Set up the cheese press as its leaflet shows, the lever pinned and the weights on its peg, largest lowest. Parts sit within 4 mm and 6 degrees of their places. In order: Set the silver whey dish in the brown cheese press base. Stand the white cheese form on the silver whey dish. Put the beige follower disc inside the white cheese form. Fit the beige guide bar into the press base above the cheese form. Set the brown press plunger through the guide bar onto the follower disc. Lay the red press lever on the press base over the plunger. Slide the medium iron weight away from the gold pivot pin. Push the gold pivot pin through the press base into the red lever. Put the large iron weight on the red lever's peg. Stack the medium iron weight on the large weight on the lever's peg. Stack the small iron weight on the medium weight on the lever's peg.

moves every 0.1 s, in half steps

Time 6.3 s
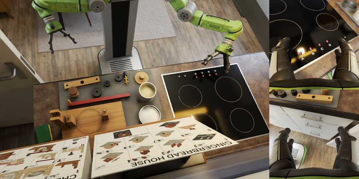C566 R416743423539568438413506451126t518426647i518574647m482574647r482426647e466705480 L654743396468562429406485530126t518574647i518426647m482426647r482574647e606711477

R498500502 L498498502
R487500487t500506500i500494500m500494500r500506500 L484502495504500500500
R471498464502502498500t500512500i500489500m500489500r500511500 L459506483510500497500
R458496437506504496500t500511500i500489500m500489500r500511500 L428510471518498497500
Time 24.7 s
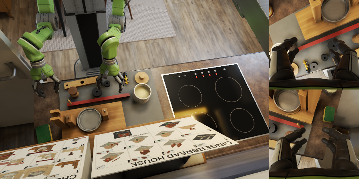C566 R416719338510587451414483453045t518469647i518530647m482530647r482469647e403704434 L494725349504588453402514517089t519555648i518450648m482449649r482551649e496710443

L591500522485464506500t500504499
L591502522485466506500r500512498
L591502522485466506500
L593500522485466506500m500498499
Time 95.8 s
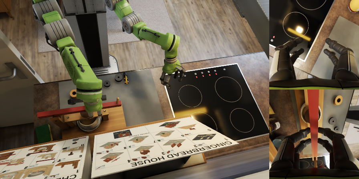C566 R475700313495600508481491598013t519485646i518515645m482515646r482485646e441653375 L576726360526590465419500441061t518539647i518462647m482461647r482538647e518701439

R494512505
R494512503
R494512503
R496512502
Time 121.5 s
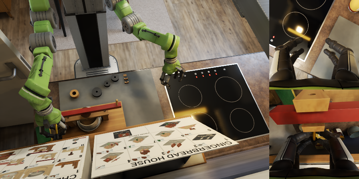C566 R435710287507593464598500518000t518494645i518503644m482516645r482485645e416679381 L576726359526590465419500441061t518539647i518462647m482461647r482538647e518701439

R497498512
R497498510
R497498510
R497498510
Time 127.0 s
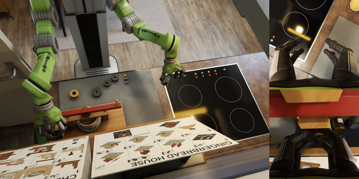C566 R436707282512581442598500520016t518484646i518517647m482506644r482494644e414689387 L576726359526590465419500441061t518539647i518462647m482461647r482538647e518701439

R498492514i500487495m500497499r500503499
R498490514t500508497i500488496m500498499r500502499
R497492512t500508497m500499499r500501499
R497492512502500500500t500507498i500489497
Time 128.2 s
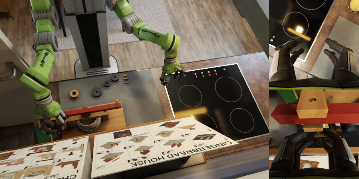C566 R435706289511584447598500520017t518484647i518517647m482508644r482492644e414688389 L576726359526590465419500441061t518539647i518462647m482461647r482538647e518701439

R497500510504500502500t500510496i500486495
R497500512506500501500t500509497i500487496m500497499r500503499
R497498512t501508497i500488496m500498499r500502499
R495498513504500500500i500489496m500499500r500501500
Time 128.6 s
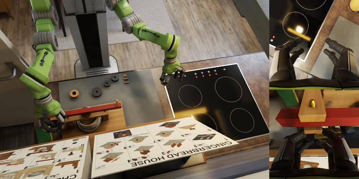C566 R435706291510586450598500520016t518484647i518516647m482507644r482493644e414688390 L576726359526590465419500441061t518539647i518462647m482461647r482538647e518701439

R495498513i500490496
R497498512t500507497m500499500r500501500
Rm500500499r500500499
Ri500491497m500501500r500500499
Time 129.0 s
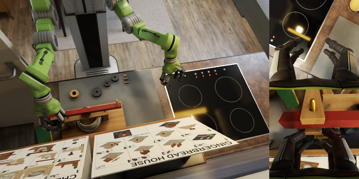C566 R435706292511586450598499520016t518483647i518516647m482507644r482493644e414688390 L576726359526590465419500441061t518539647i518462647m482461647r482538647e518701439

Ri500491497m500499500
Rt500509497i500488496m500497499r500503499
Rt500507498i500492497m500497499
Rt500501500i500498500m500500499r500501500
Rt500499500i500501500m500502500r500499500
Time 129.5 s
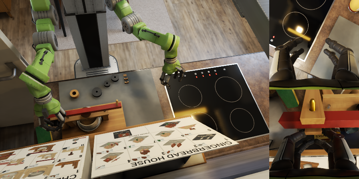C566 R435706292511586451598499520017t518483647i518516647m482507644r482493643e414688390 L576726359526590465419500441061t518539647i518462647m482461647r482538647e518701439

Rt500499500i500502500m500502500r500498500
Rt500498499i500502499m500503500r500497500
Rt500498499i500503499m500503500r500496500
Rt500494499i500506500m500510501r500490501
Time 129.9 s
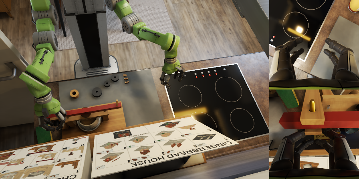C566 R435706293511586451598500520022t518480647i518519646m482510644r482490643e414688390 L576726359526590465419500441061t518539647i518462647m482461647r482538647e518701439

Rt500495500m500511502r500488502
Rm500511502r500489502
Rm500507502r500493502
hold
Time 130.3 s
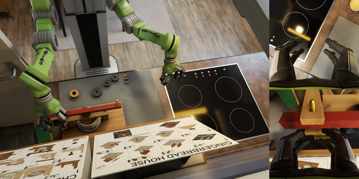C566 R435706292511586451598500520031t518476647i518523647m482522646r482478645e414688390 L576726359526590465419500441061t518539647i518462647m482461647r482538647e518701439

Rm500502501r500498501
hold
Rm500501500
hold
R498494502 L492498503500502500500
R498480500 L474500501502506500500
R498464500 L452504499504510500500
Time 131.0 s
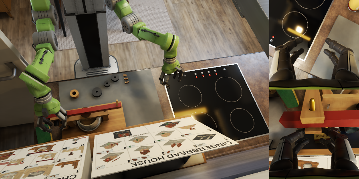C566 R435705292510586451598500520032t518476647i518524647m482524646r482477646e414687390 L574726359525590465418500442061t518539647i518462647m482461647r482538647e517701439

R497452508 L425506498504516502500
R492452521 L403510497506520501500
R485460542 L391510496506524501500
R475472561t500496500i500504500m500504500r500495500 L385512497508526503500
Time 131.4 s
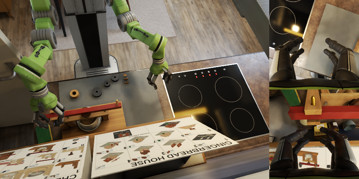C566 R433696296511586450598500520032t518476647i518524647m482524646r482477646e413683391 L556728358520592465411502454061t518539647i518462647m482461647r482538647e511703443

R463482579498500500500t500491500i500509500m500509500r500490500 L381512497508526503500
R450488588496500500500i500509500 L381512495508526503500e473504509
R437494588494498499500 L381512495508526503500
R432498580494496499500 L383512495508526503500
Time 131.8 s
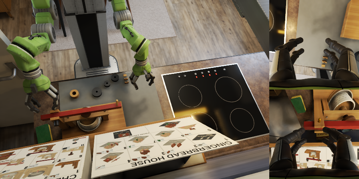C566 R424693313511584447598500520049t518467647i518532647m482532647r482468646e408690404 L531731358513594468404503471061t518539647i518462647m482461647r482538647e504703446

R437500569494496499500 L382512493508526503500
R448502558494498499500 L382512493509526505500
R462502540496498498500 L383514495509526505500
R477500527 L385512495506526503500
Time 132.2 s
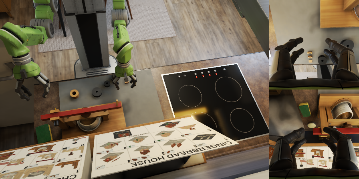C566 R413693324513581443597500522050t518467647i518533647m482533647r482467646e403695416 L507733356506596472401503489061t518539647i518462647m482461647r482538647e500702446

R489500513 L385512495506526503500
R497500506 L385512495506526503500
R500500502500500500500 L387512495508526503500
L395516496506524503500
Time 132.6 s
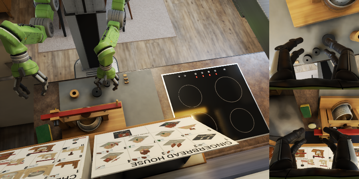C566 R412693326513581443597500523050t518467647i518533647m482533647r482467646e403695417 L483736355501597476400502507061t518539647i518462647m482461647r482538647e495700442

L417528497504520504500
L443538498504514504500
R500498504 L472540501502508504500
L492532501500504502500
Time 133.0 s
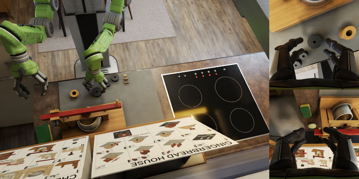C566 R412693326513581443597500523050t518467647i518533647m482533647r482467646e402695417 L470743355497598480402501518061t518539647i518462647m482461647r482538647e492701439

L500518502
hold
hold
hold
hold
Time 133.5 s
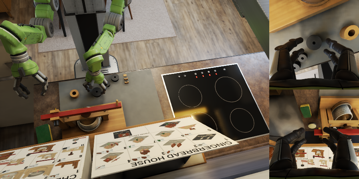C566 R412693326513581443597500523050t518467647i518533647m482533647r482467646e402695417 L470746355496598480402500519061t518539647i518462647m482461647r482538647e492702440

hold
R502498502 L504498504
hold
hold
hold
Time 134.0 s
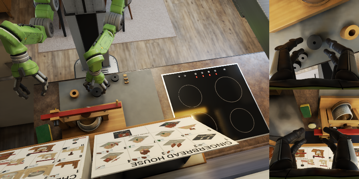C566 R412693326513581443597500523050t518467647i518533647m482533647r482467646e403695417 L470746355496598480402500519061t518539647i518462647m482461647r482538647e492702440

L500516502
L500532502
L500536502
L500532502
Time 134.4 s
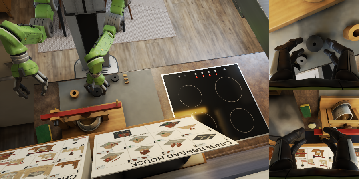C566 R412693326513581443597500523050t518467647i518533647m482533647r482467646e403695417 L470751355497598480402500519061t518539647i518462647m482461647r482538647e492704440

L500528502
L502524504
L500514502
hold
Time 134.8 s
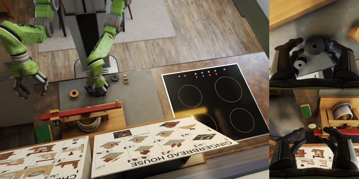C566 R412693326513581443597500523050t518467647i518533647m482533647r482467646e403695417 L470756355496598480402500519061t518539647i518462647m482461647r482538647e492706441

L500500502
Lt500497500i500503500m500503500r500497500
Lt500491500i500508500m500509500r500492500
Lt500497500i500504500m500504500r500496500
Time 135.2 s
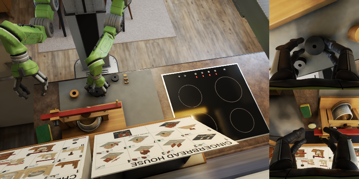C566 R412693326513581443597500523050t518467647i518533647m482533647r482467646e403695417 L470756355496598480402500519051t518533647i518466647m482465647r482535647e492706441

Lt500489498i500516497m500516497r500484497
Lt500480494i500529491m500529491r500471491
Lt500473491i500537486m500537486r500463486
Lt500482495i500526492m500523493r500474492
